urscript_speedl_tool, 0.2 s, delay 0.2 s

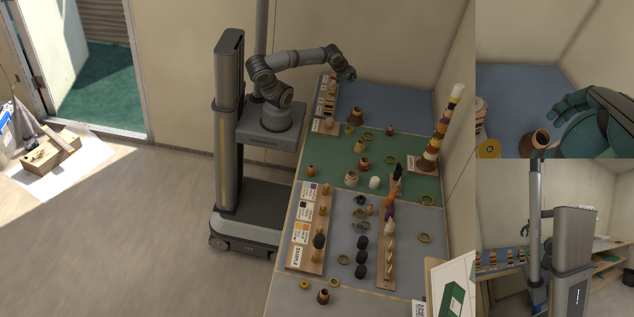R 467 1095 1597, -5 97 22, 97 -1 26, 38, tips 12 14 104, 20 65 105, 6 64 105. Base. Camera 1318, 0 70 71, 100 -1 0

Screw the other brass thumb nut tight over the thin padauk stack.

speedl(in_tool([-0.251, -0.115, -0.070, -0.09, 0.08, 0.23]), a=5)
rq_move(135)
set_thumb([0.000, 0.000, 0.000])
set_index([0.000, 0.000, 0.000])
set_middle([0.000, 0.000, 0.000])
set_base([0.000, 0.000, 0.00])
